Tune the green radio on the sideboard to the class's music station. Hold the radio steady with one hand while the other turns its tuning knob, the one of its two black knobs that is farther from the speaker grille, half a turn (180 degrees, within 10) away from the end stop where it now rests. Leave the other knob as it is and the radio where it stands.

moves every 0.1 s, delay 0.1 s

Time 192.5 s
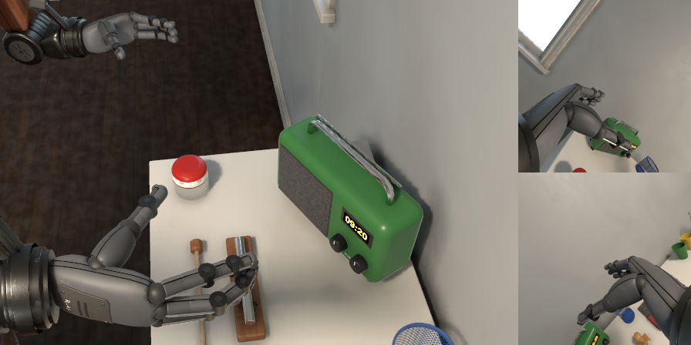C548 R486595319566506575575507434081t513490603i518589604m503590605r489590602e388541274 L453637442571490430430502429081t513510603i518411604m503411605r489410602e383573445

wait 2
Ri501500500r500491501
Rm501500500r500464495
R500500500i502500500m502500500r502447473
Rr502457456
Rr502481464
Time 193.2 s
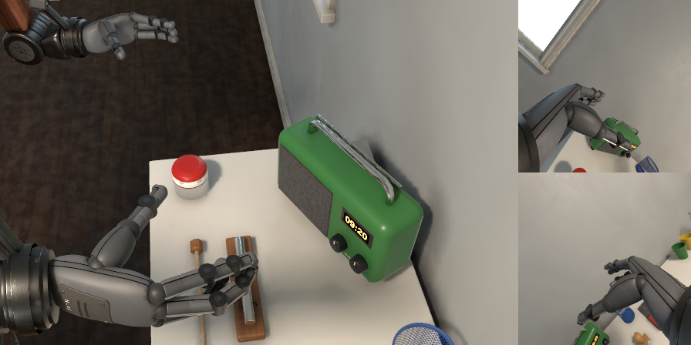C548 R486595319566506575575507434081t513490603i519589604m504590605r489553596e388541274 L453637442571490430430502429081t513510603i518411604m503411605r489410602e383573445

Rr501496482
Rr500499494
Rt500501500i500499500m500499500r500500495 Lt500499500i500501500m500501500r500501500
R502506503501501501500t500512501i500485501m500488500 L503500498503500500500t500489501i500512501m500512500r500512500
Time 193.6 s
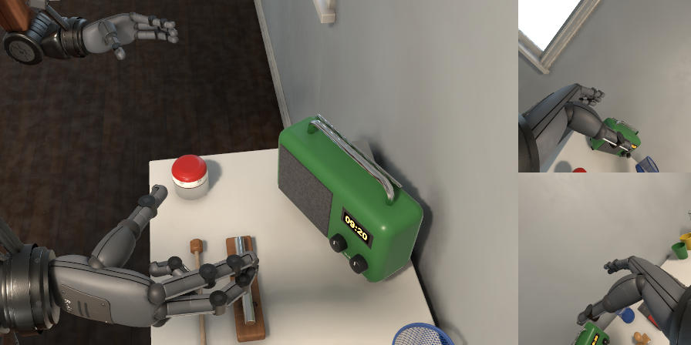C548 R486595319566506575575507434081t513489603i520589604m505590605r492533559e388541274 L453637442571490430430502429081t513510603i518411604m503411605r489410602e383573445

R507515509502501502500t500512501r500501498 L509502496509501500500t500488501i500514501r500512500
R511524514502502502500t500514501i500488500m500488500 L515503493514502500500t500486500i500513500m500512500r500511500
R514531517503503503500t500512500i500490500m500488500 L519504492517502500500t500494500i500501500m500503500r500506500
R514533518503503503500t500506500i500495500m500489500 L520504491518501500500t500490500i500504500m500504500r500508500
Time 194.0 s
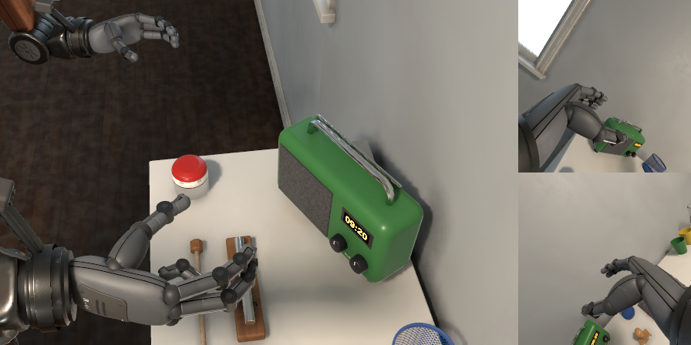C548 R489601322567506574574510433061t513502605i520574605m505578605r491534556e396543278 L456638440570498428429510431062t513498604i518425605m503423605r489422602e385573444

R513534518503503503500t500506500i500495500m500495500 L520504490518501500500t500496500i500504500m500505500r500505500
R513534517503503503500t500502500i500499500 L520503490519501500500t500497500r500504500
R513534517503503504500t500509499i500496499m500498499r500500499 L520503490519502500500t500497500i500501500m500501500
R513535517503503504500t500499500i500499500m500499500r501500500 L520503490519502501500t500487499i500506500m500503500
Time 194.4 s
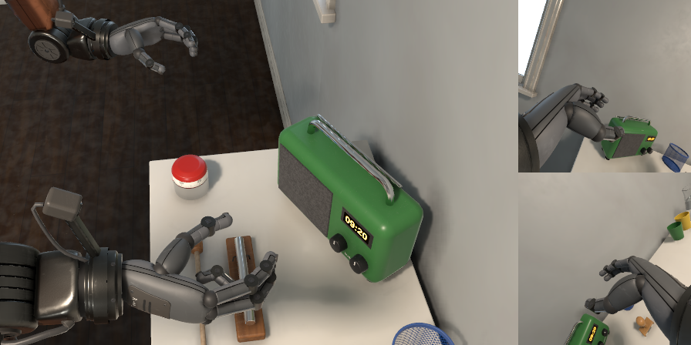C548 R495616330570506571570517430045t513510605i520568605m505569605r491534556e412549287 L465640436568518429428529437050t513491604i518429605m503428605r490429602e389573442

R513534517503503503500t500506500i500496500m500495500r500500499 L520504490518501501500t500501500i500501500m500502500
R513534517503503503500t500498500i500501500m500499500r500500501 L520503490518501500500t500504500
R513535517503502503500i500501500 L521503489519502500500
R513535518503502503500 L520504489519502500500
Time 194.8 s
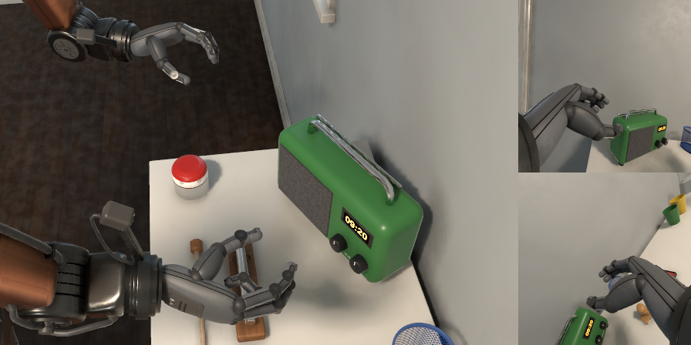C548 R501631337572506569566524428038t513514605i520565605m505565605r492534555e426560296 L474643432567537436426545449045t513488604i518431605m503430605r490430602e394572438

R513534518504503504500t500499500 L520505489518501500500
R513534518504503504500e517527522 L520504490518501500500
R513533518503503504500 L519504490519502500500
R514533518503503504500 L518505490519502500500
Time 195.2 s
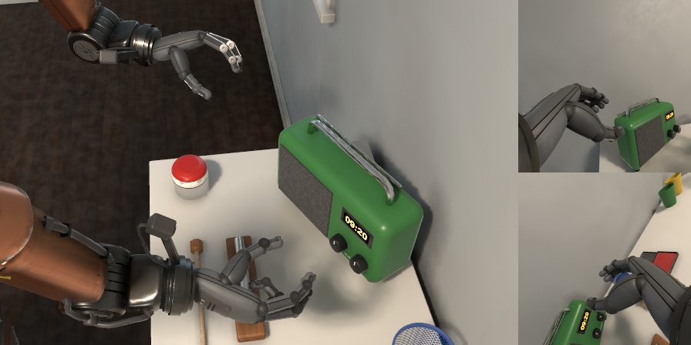C548 R507647345575507566561531427042t513512604i520566605m505566605r492534556e435572305 L483645428565554447425557466048t513491604i518431605m503430605r490430602e399571434

R515533518503503503500 L519506491519501500500
R515533518503503504500 L519507490518501500500
R516532519504503504500 L518507490518502500500
R517530520504504504500 L517507491519502500500
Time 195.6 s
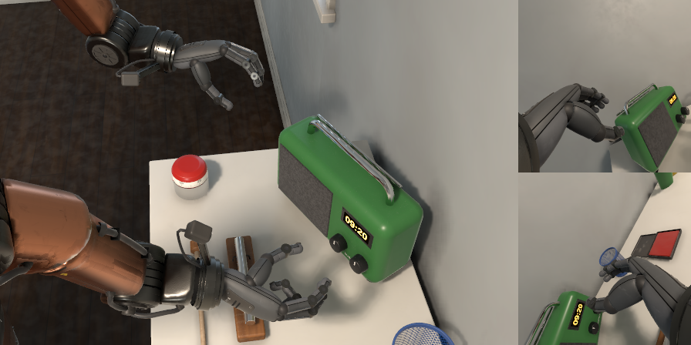C548 R513661353577508563556538426042t513512604i520566605m505566605r492534556e441585313 L491649424564567463425564485048t513491604i518431605m503430605r490430602e404572430

R518529520504504504500 L517509492519501500500
R517525519504503504500 L514509493516501501500
R515519515503502504500 L511507495513501501500
R511513512502502503500 L508505496510501500500
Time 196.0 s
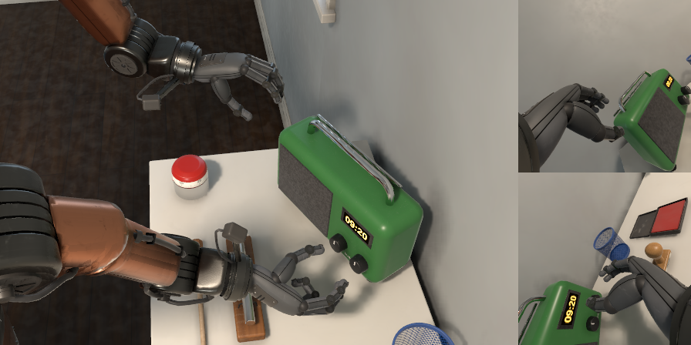C548 R522674362580509559550545426042t513512604i520566605m505566605r492534556e444600320 L499653421563575480424565504048t513491604i518431605m503430605r490430602e409573425

R509509509502502502500 L506504497508501500500
R506505506 L504502499505500500500
R502501502501500501500
hold
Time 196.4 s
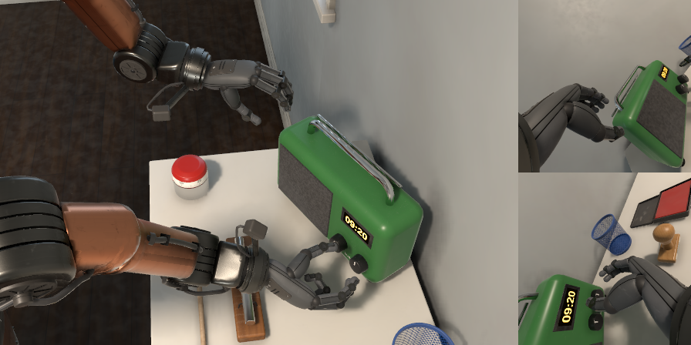C548 R526679366581510558546549426042t513512604i520566605m505566605r492534556e444606322 L502655420563577489424564513048t513491604i518431605m503430605r490430602e412574422

hold
R500501500t500501500i500499500m500499500 L500501499
R502508503t500503500r500500499 L504509498
R505515506t500508500i500497500m500497500r500500498 L508516497
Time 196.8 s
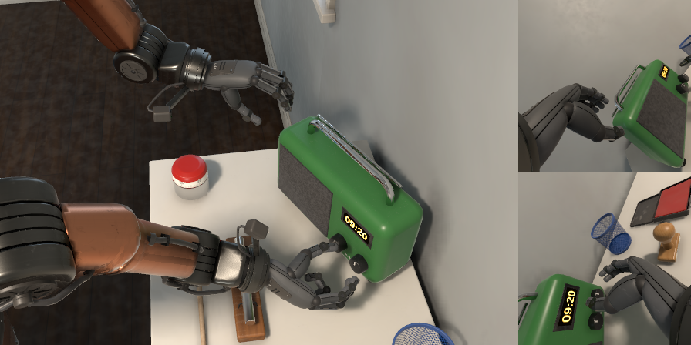C548 R526679366581510558546550427042t513512604i520566605m505566605r492534556e444606322 L502655420563577489424564513048t513491604i518431605m503430605r490430602e412574422

R506517507t500502500i500499500m500499500r500500499 L510518497
R506514506499499500500t500505500i500497500m500497500r500500499 L509516497
R505510505t500498500i500499500m500499500r500500501 L507511498
R504507504 L505508498
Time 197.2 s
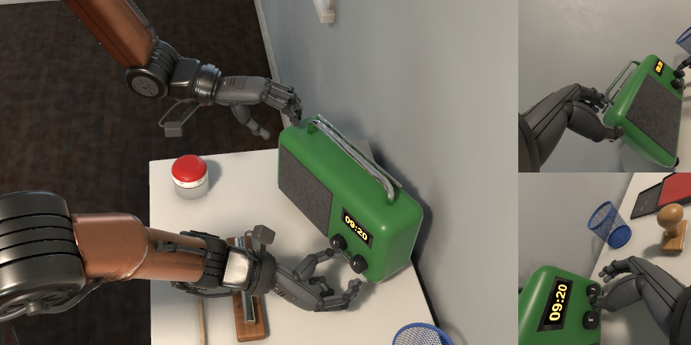C548 R528685369581510558547549427035t513517604i520564605m505564605r492534555e444614325 L506662419563577489424564512048t513491604i518431605m503430605r490430602e416580422

L502504499
hold
R500499500
Li500505500m500505500r500505500
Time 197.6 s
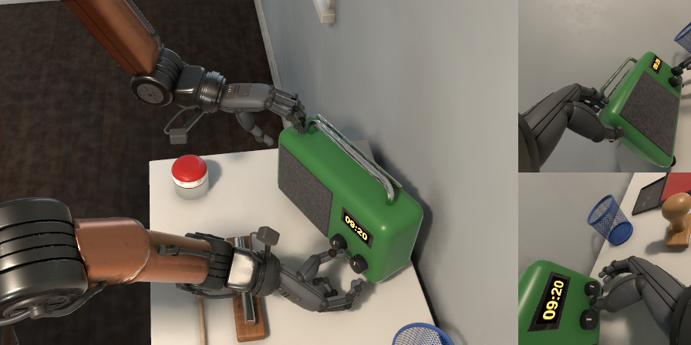C548 R529687370581510558547549427035t513515604i520563605m505563605r492534555e443617326 L507664419563577489424564512049t513491604i518431605m503430605r490430602e418582422

hold
Li500505500m500505500r500505500
Li500505500m500505500r500505500
L500500500i500505500m500501500r500505500
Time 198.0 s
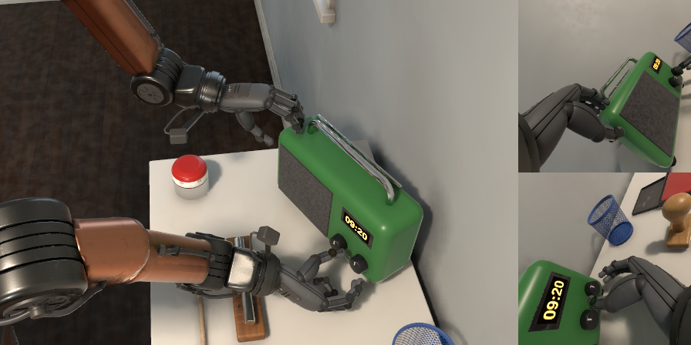C548 R529687370581510558547549427036t513515604i520563605m505563605r492534556e443617326 L507664419563577489424564512044t513492604i518435605m503434605r490434602e418582422

Lt500498500i500501500r500505500
Lt500493500i500501500m500502499
Lt500491499i500503499r500502500
hold
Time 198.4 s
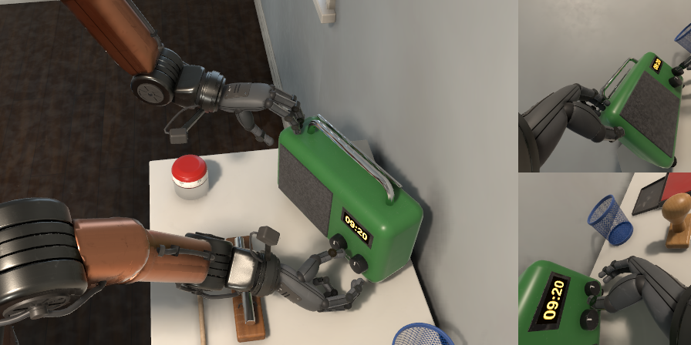C548 R529687370581510558547549427036t513515604i520563605m505563605r492534556e443617326 L507664419563577489424564512043t513491604i518437606m503435605r490440602e418582422

L500503500t500492499i500505499m500504499r500502499
L501505500r500503499
hold
hold
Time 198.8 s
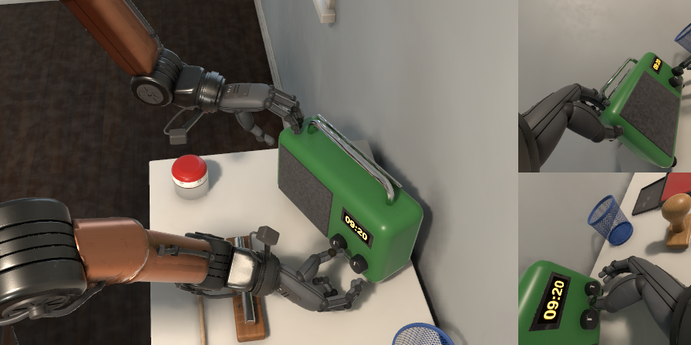C548 R529687370581510558547549427036t513515604i520563605m505563605r492534556e443617326 L507664419564576489425565513041t513490604i518438605m503435605r489440602e418583422

hold
hold
R504501503
R508502505
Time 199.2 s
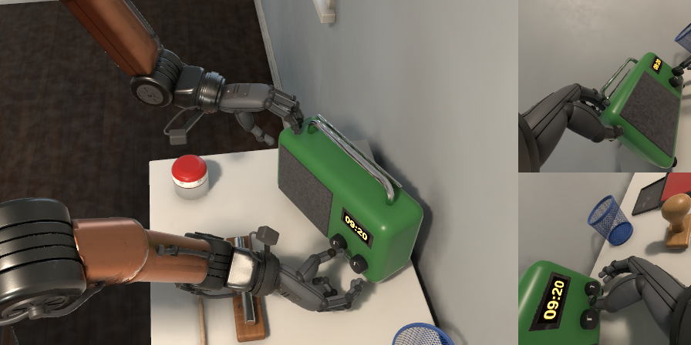C548 R529687370581510558547549427036t513515604i520563605m505563605r492534556e443617326 L507664419564576489425565513041t513490604i518438605m503435605r489440602e418583422

R508502505
R506501504
hold
R501501501
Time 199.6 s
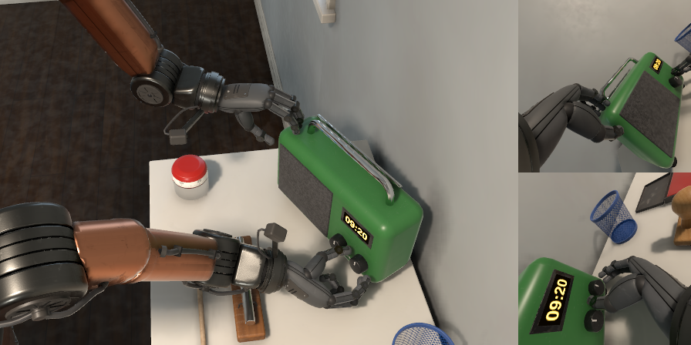C548 R532688372581510558547549427036t513515604i520563605m505563605r492534556e443620327 L507664419564576489425565513041t513490604i518438605m503435605r489440602e418583422

hold
Rt500505500i500495500m500496500
hold
Ri500495500m500496500
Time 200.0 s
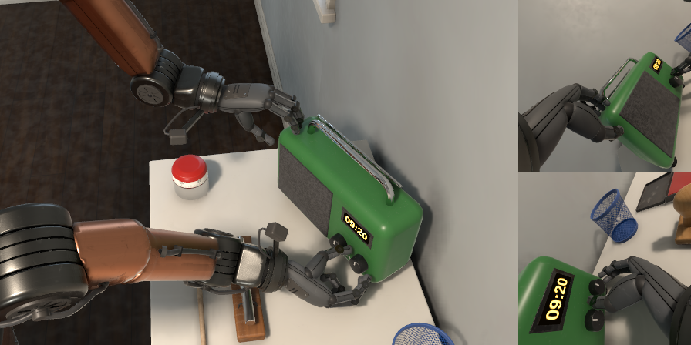C548 R532688372581510558547549427034t513516604i520562605m505562605r492534556e443621327 L507664419564576489425565513041t513490604i518438605m503435605r489440602e418583422

Rt500504500i500495500m500496500
Rt500504500i500495500m500496500
Rt500504500i500495500m500496500
Rt500499500i500501500m500496500
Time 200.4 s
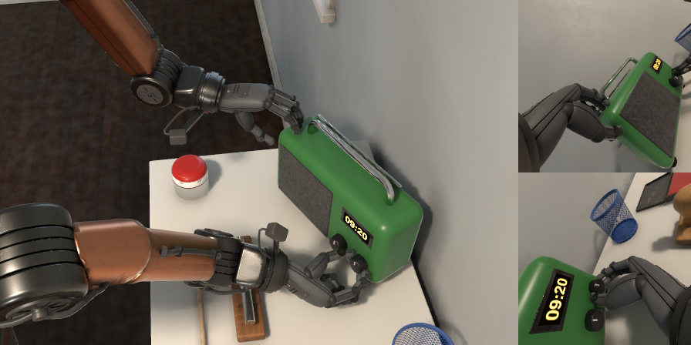C548 R532688372581510558547549427023t513521605i520557605m505557605r492534556e443621327 L507664419564576489425565513041t513490604i518438605m503435605r489440602e418583422

R501500500500499500500t500503499i500498499m500499499
Rt501509498i499495499m500497499r500500498
Rt501511497i499494498
R500500500508500506500r500500497
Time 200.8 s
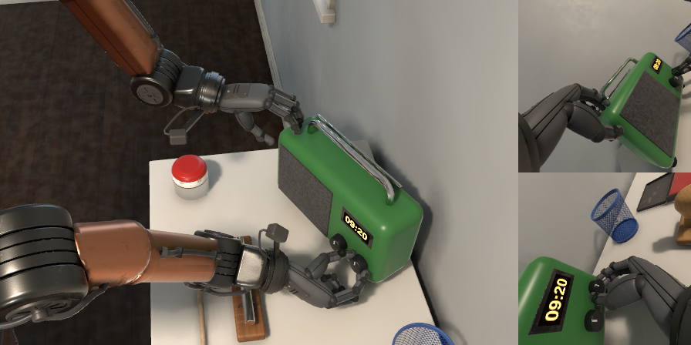C548 R532688372580510559548549427022t513522604i520556605m505556605r492534555e443621327 L507664419564576489425565513041t513490604i518438605m503435605r489440602e418583422

R501500500521500515500i499494499m500496499
R501501500530500522500m500495498r500500498
R501501499533500525500t501510498i499493499r500500498
R501501500534500525500t501512497i499493498m500495498r500500498
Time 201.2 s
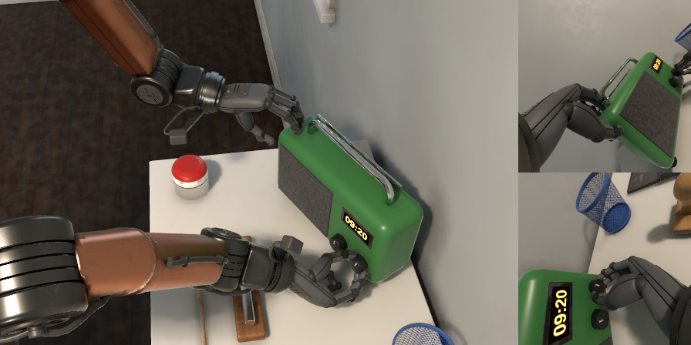C548 R532688372578509561535575444020t513522604i520556606m505556605r492534552e446616319 L507664419564576489425565513041t513490604i518438605m503435605r489440602e418583422

R501501500534500525500t501513497i499493498m500495498r500500498
R501501500534500525500t502514496m500494498r500500498
R500501500534499524500i499493498r500501498
R500501500534499524500r500501498
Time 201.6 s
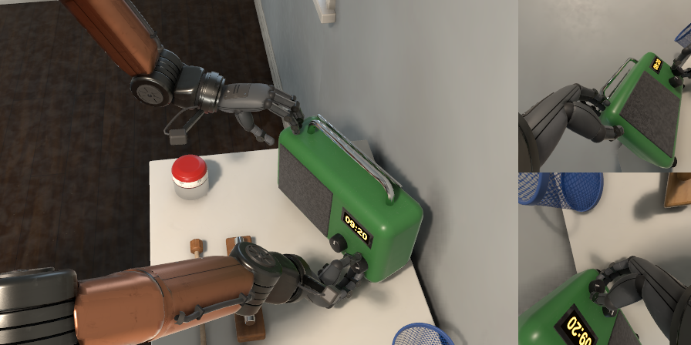C548 R533688372576506565501599490020t512522604i520555605m505555605r492534550e448616307 L507664419564576489425565513041t513490604i518438605m503435605r489440602e418583422

R501501500534499525500
R500501501526499519500t501507499i500496499m500497499
R500501500512500509500t500499500i500500501m500499500r500499501 Lt499493500m500504500r500502500
Rt500498500i500502500m500502500
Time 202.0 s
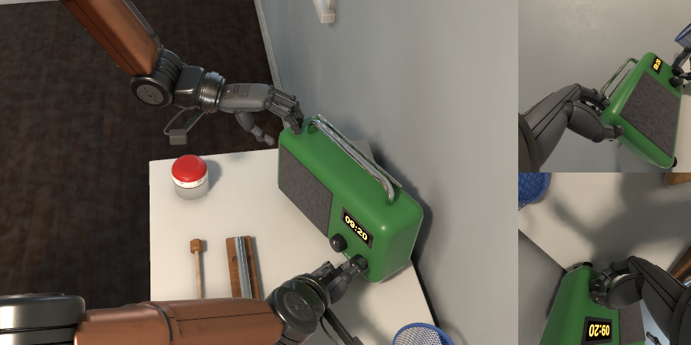C548 R532688372574500567468588535020t513522604i520555605m505555605r492535548e448622305 L507664419564576489425565513041t513490604i518438605m503435605r489440602e418583422

Rt500496500i499504500m500504500
R501500501500499500500t500494500i500508499m500508500r500500502 L501505500
Rr500500504
R500501501t500497500m500504500r500500505
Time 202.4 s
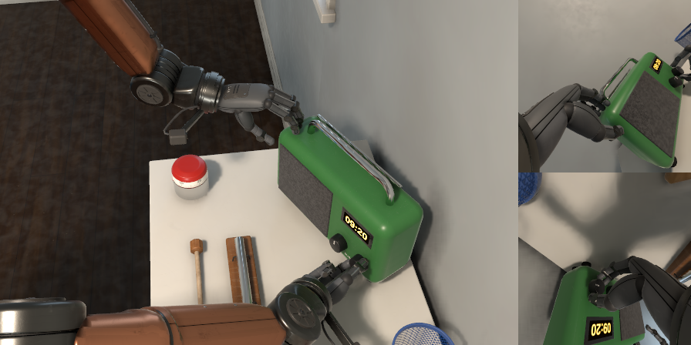C548 R533688372574500567467587537029t513518604i520560606m505560605r492534549e448623305 L507664419564576489425565513041t513490604i518438605m503435605r489440602e418583422

R500501500i500501500r500500504
Rr500500503
hold
hold
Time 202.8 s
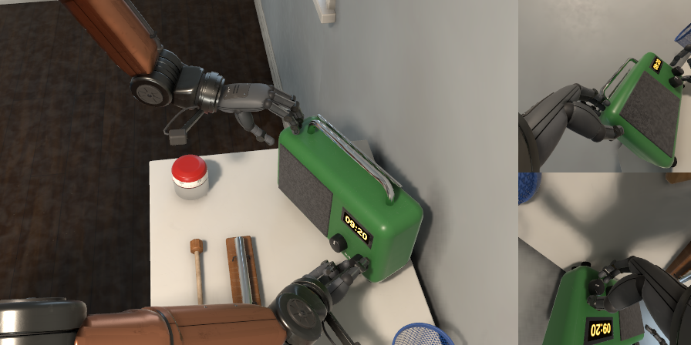C548 R532688372574500567467587537036t513515604i520564605m505564605r492534554e448623305 L507664419564576489425565513041t513490604i518438605m503435605r489440602e418583422

hold
hold
R501501501
hold
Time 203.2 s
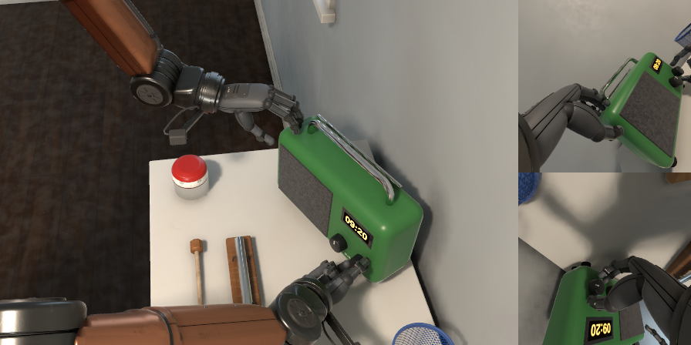C548 R532688372574500567467587537036t513515604i520564605m505564605r492534555e448623305 L507664419564576489425565513041t513490604i518438605m503435605r489440602e418583422

hold
hold
R501500500486501490500
R501499499472501479500
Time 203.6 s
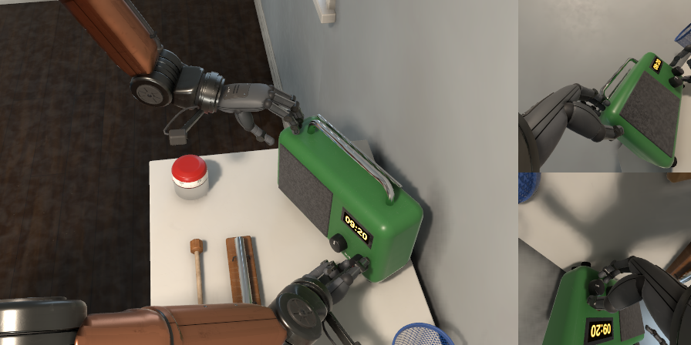C548 R532688372574500567466587537036t513515604i520564605m505564605r492534555e448623305 L507664419564576489425565513041t513489604i518438605m503435605r489440602e418583422

R500499500466500476500
R500500500466500476500e500491505
R500500501466500476500
R501499501467500476500
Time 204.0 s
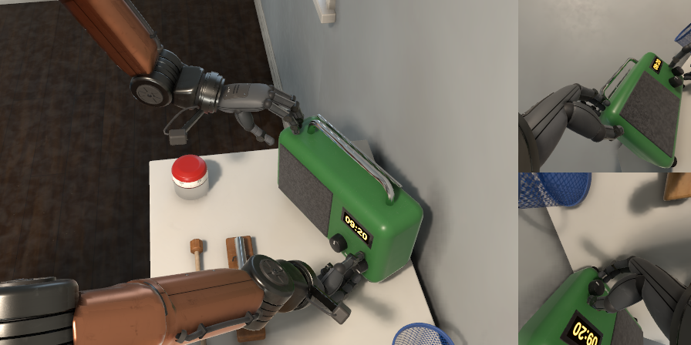C548 R532688372575506566499600492036t513515604i520564605m505564605r492534555e448616306 L507664419564576489425565513041t513489604i518438605m503435605r489439602e418583422

R500500501466500476500
R501500501467501475500
R501500501467501475500
R500501501469501477500
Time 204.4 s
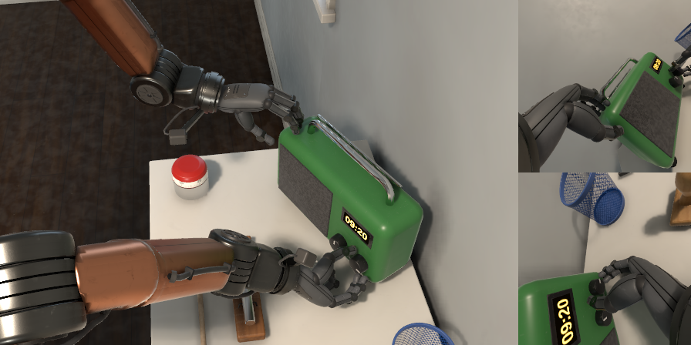C548 R533688372578509562534578447036t513515604i520564605m505564605r492534555e446616318 L507664419564576489425565513041t513490604i518438605m503435605r489440602e418583422

R500500500481501486500
hold
hold
R501501500500500500500t500505500i500495500m500495500
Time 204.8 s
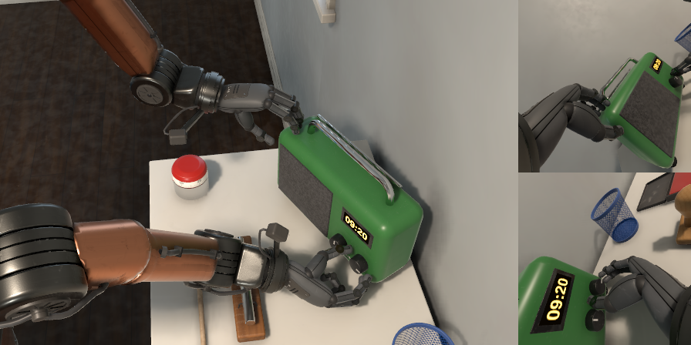C548 R532688372580510559547550427036t513515604i520564605m505564605r492534555e443621327 L507664419564576489425565513041t513490604i518438605m503435605r489440602e418583422

hold
Ri500495500m500495500
Rt500504500i500495500m500495500
Rt500504500i500495500m500495500
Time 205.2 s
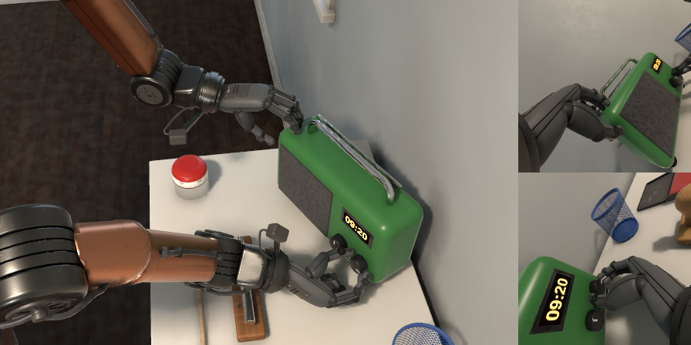C548 R533688372580510559548549427027t513519604i520559605m505559605r492534555e443621327 L507664419564576489425565513041t513490604i518438605m503435605r489440602e418583422

Rt500504500i500495500m500495500
Rt500501500i500499500m500499500
Rt500507498i499497498m500497498r500500499
Rt501512496i499494498m500495497r500500497
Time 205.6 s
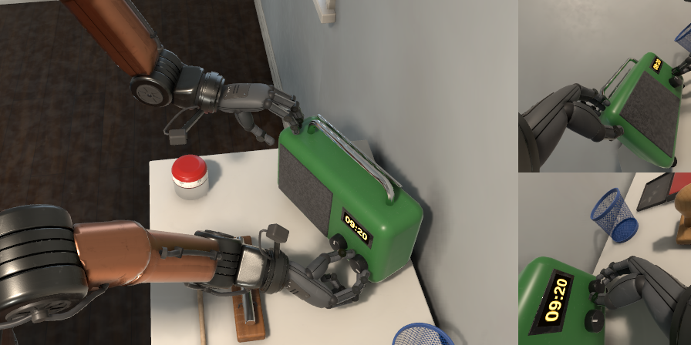C548 R533688372580510559547550427022t513521605i520556606m505556606r492534555e443621327 L507664419564576489425565513041t513490604i518438605m503435605r489440602e418583422

Rt501514496i499493498m500494497
R500500500502500502500m499493498
R501501500514500510500i499493498r500500498 Lt498493500r501503499
R501501499527500520500r500500498
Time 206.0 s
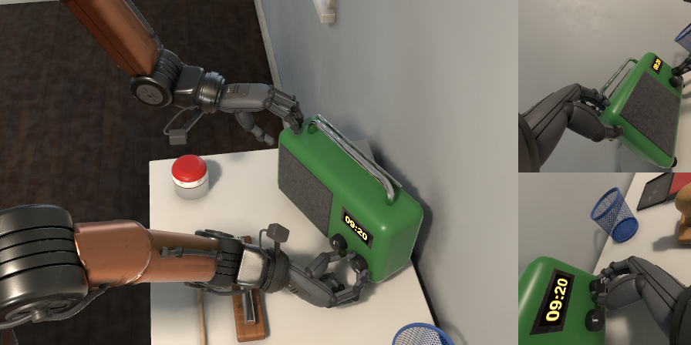C548 R533688372580510559547551428020t513523604i520556605m505556605r492534552e443620327 L507664419564576489425565513041t513490604i518438605m503435605r489440602e418583422

R501501499532500524500r500500498
R501501499534500525500
R500501499534500525500r500500498
R501502499533500525500
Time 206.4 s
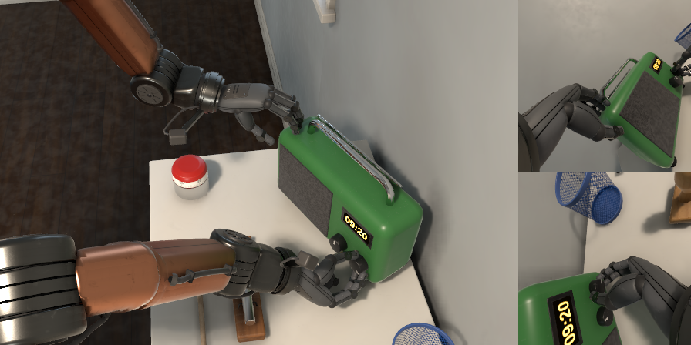C548 R533688372577508563523588460020t513523604i520555605m505555605r492534550e447615314 L507664419564576489425565513041t512489605i518438605m503435605r490440602e418583422

R501502499533499525500
R500501499534499524500r500501498
R500501500534500524500
R500501500531500523500t501510498i499495499m500495498r500501499
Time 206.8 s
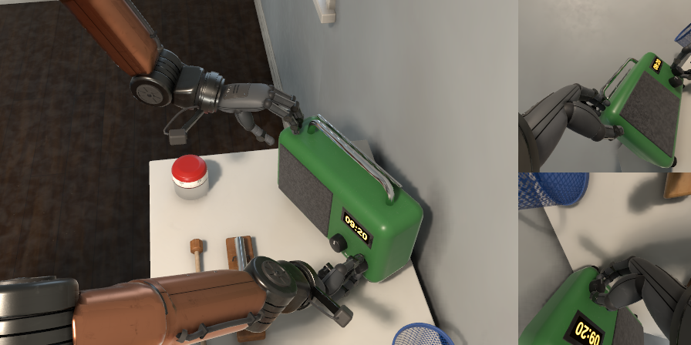C548 R533688372575504566488599508020t513523604i520555605m505555605r492534548e448617305 L507664419564576489425565513041t512489605i518438605m503435605r490440602e418583422

R500501500520499515500t500503499i500498499m500498499r500499501
Rt500499500i500501500m500501500
Rt500497500i500503500m500503500 Lt499492499r500501500
Rt500495500i500505500m500505500
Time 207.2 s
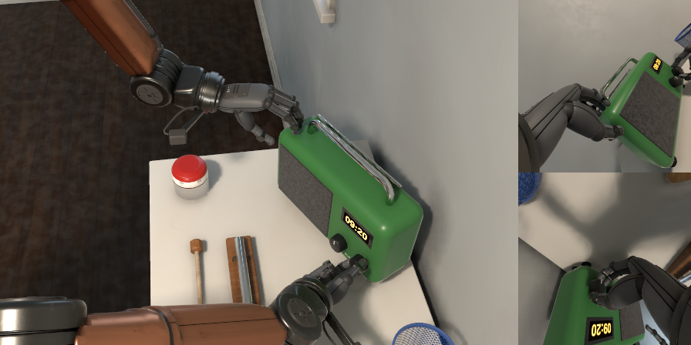C548 R533688372574500567466587537022t513521604i520556605m505556605r492534548e448623305 L507664419564576489425565513041t512490605i518438605m503435605r490440602e418583422

Rt500493500i500507500m500507500r500500503
R501500500t500495500i500505500r500500504
Rt500498500r500500505
Rm501501500r500500504
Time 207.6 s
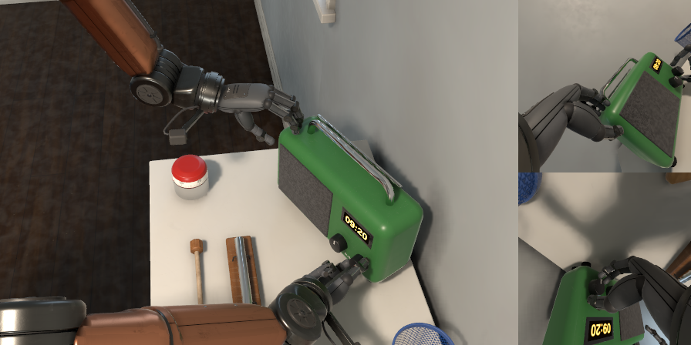C548 R532688372574500567467587537035t513515604i520563605m505562605r492534551e448623305 L507664419564576490425565513040t512489605i518438605m503435606r490440602e418583422

Rr500500503
hold
hold
R497500497 L498498501t500496500i500502500m500502500r500501500
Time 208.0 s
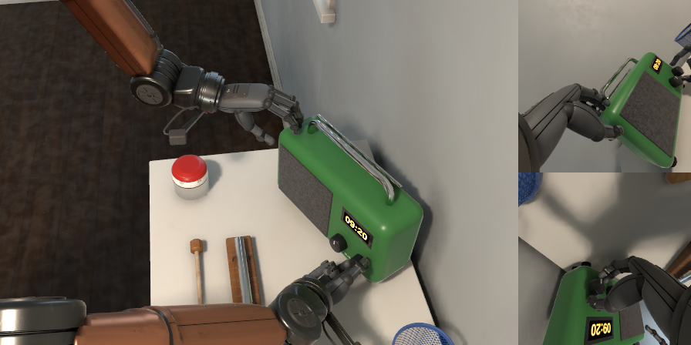C548 R532688372574500567467587537036t513515604i520563605m505563605r492534555e448623305 L507664419564576490425565513040t512489605i518438605m503435606r490440602e418583422

R493499494 L494491502t500499500i500501500m500501500r500501500
R486492489 L487479503t500503500i500497500m500497500r500497500e488480498
R479484485 L481470504t500506500i500492500m500493500r500490500
R476479482 L477467506t500504500r500490500
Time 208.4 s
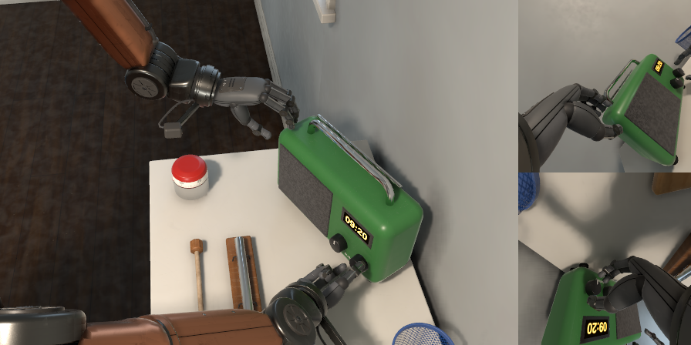C548 R530687369574500567467587537036t513515604i520563605m506563605r492534555e449618299 L504660420563577489424564512039t512488605i518438605m503436606r490440602e415578422

R477478484 L476469508t500501500m500497500
R477480485 L476472509i500498500
R477481484 L476472509r499499500
R480485485 L479476507
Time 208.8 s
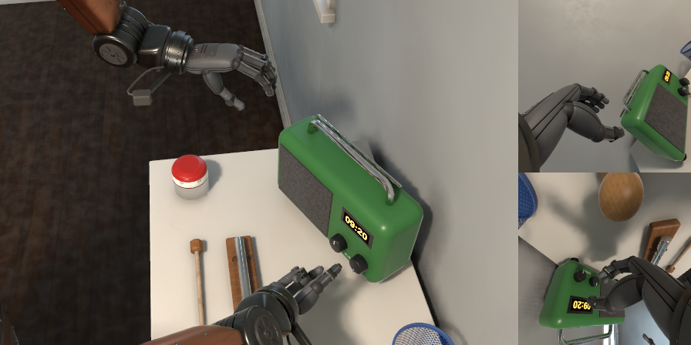C548 R519678362574500567467587537036t513515604i520563605m506563605r492534555e447608282 L494647423563577490424564512048t512491605i518431605m503430606r490430602e404566423

R484490488 L483482506
R491495494 L491491504
R497498498
hold
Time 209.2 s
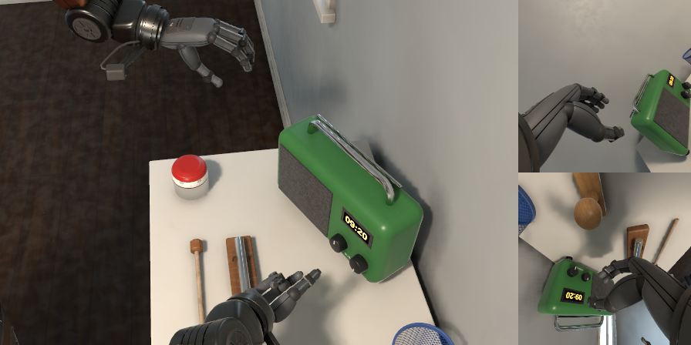C548 R513673357574500567467587537036t513515604i520563605m506563605r492534555e444605271 L487639425563577489424564513048t512491605i518431605m503430606r489430602e396559423

hold
hold
hold
R499500500
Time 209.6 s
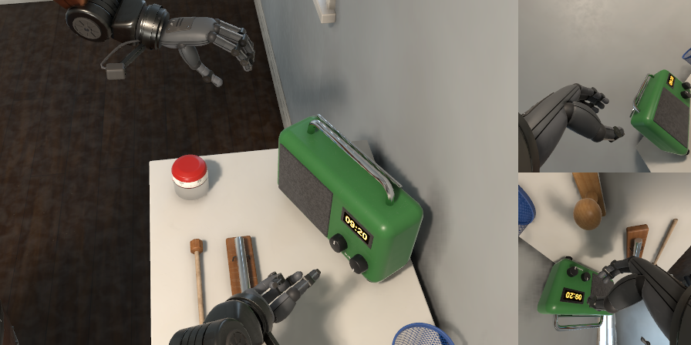C548 R513673357574500567467587537036t513515604i520563605m506563605r492534555e444605271 L487639425563577489424564513048t512491605i518431605m503430606r489430602e396559423

hold
hold
hold
hold
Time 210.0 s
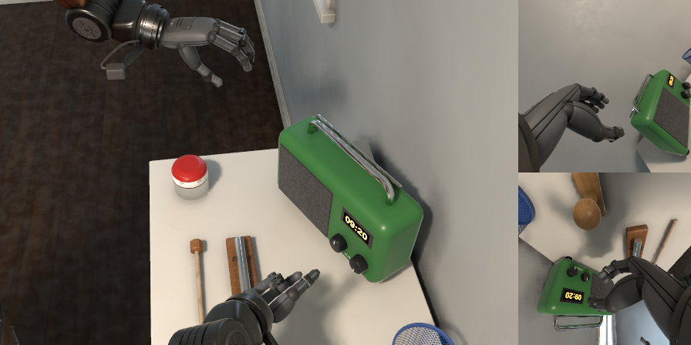C548 R512673357574500567467587537036t513515604i520563605m506563605r492534555e444605271 L487639425563577489424564513048t512491605i518431605m503430606r489430602e396559423

hold
hold
hold
hold
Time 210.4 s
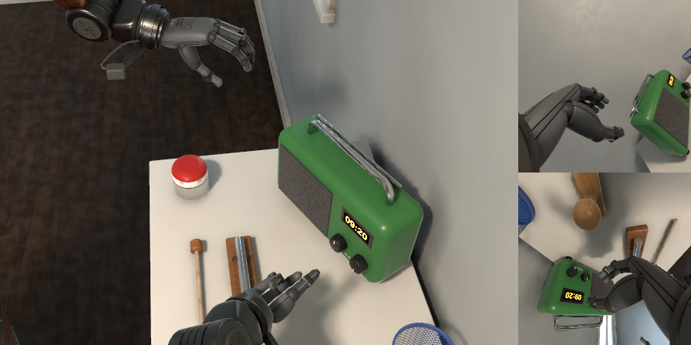C548 R512673357574500567467587537036t513515604i520563605m506563605r492534555e444605271 L487639425563577489424564513048t512491605i518431605m503430606r489430602e396559423

hold
hold
hold
hold
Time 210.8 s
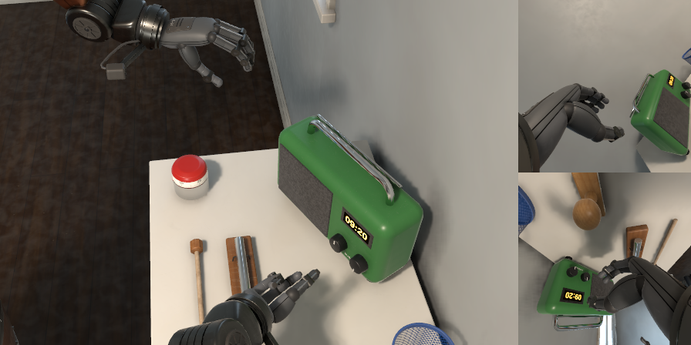C548 R512673357574500567467587537036t513515604i520563605m506563605r492534555e444605271 L487639425563577489424564513048t512491605i518431605m503430606r489430602e396559423

hold
hold
hold
hold
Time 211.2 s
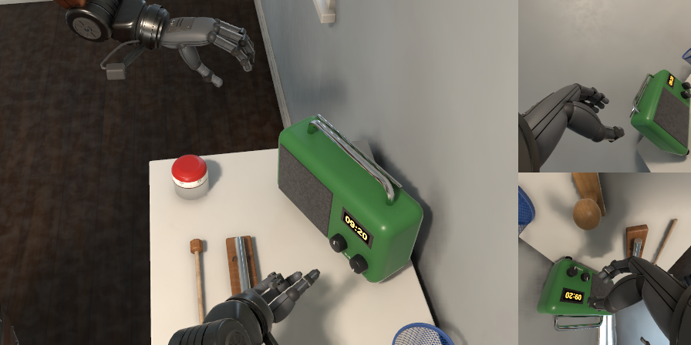C548 R512673357574500567467587537036t513515604i520563605m506563605r492534555e444605271 L487639425563577489424564513048t512491605i518431605m503430606r489430602e396559423

done
